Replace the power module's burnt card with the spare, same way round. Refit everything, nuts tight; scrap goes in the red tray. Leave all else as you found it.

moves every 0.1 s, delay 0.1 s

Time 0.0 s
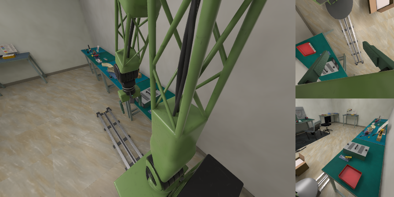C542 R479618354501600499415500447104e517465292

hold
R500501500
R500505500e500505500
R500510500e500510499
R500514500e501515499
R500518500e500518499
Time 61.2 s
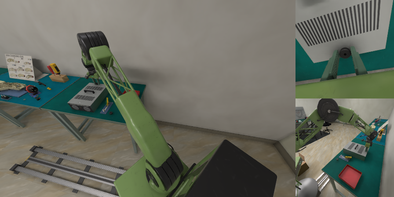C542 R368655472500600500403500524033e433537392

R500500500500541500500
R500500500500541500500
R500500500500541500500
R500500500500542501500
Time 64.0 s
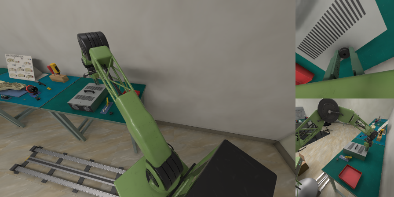C542 R368655472500600500415500553026e433538392

R500500499500459500500
R501500499500459500500
R501500499500458500500
R501500499500458500500
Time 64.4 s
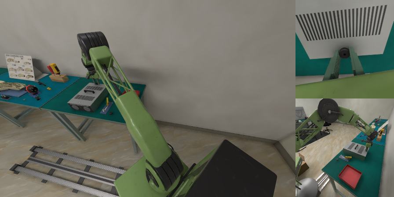C542 R368655472500600500401500485026e433538392

R501500499500459500500
R501500499500459500500
R501500499500459500500
R501500499500458500500
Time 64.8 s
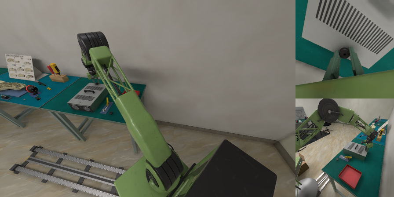C542 R368655472500600500423500436026e433538392

R501500500500458500500
R501500500500459500500
R501500500500459500500
R501500500500459500500
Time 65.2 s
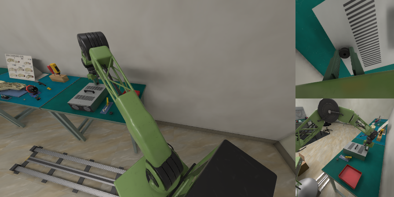C542 R368655472500600500482500402026e433538392

R501500500500458500500
R501500500500458500500
R501499500500459500500
R501500500500459500500
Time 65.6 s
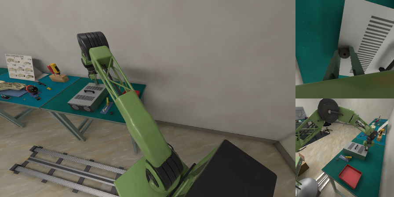C542 R368655472500600500536500407026e433538392

R501500500500459500500
R501500500500458500500
R501500501500458500500
R501500501500459500500
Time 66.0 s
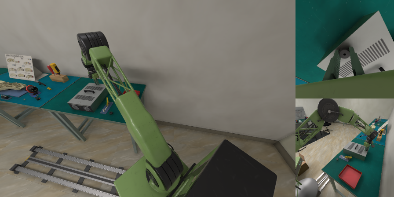C542 R368655471500600500587500451026e433538392

R501500501500459500500
R501500501500459500500
R501499501500460500510
R501500501500474500507
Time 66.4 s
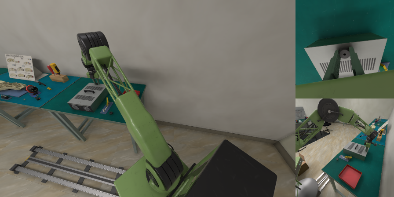C542 R368655471500600500599500510026e433538392

R500500500500490500500
hold
R500500500500502500500
R501500501500516500500
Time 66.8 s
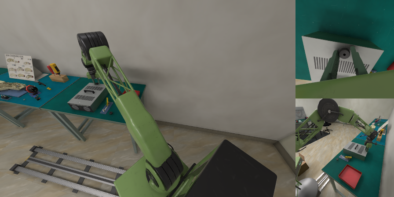C542 R368655471500600500596500526033e433538392

R500500500500532500500
R499500500500540500500
R500500500500541500500
R500500500500541500500
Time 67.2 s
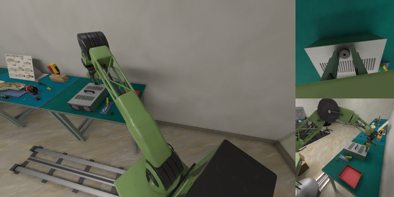C542 R368655472500600500598500480033e433538392

R500499500500542500500
R500500500500542500500
R500500500500541500500
R500500500500541500500
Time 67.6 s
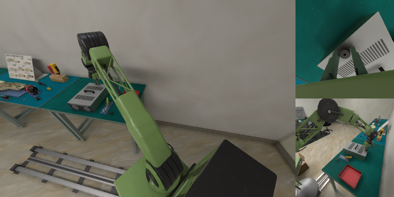C542 R368655472500600500573500432033e433538392

R500500500500542500500
R500500500500542500500
R500500500500541500500
R500500500500541500500
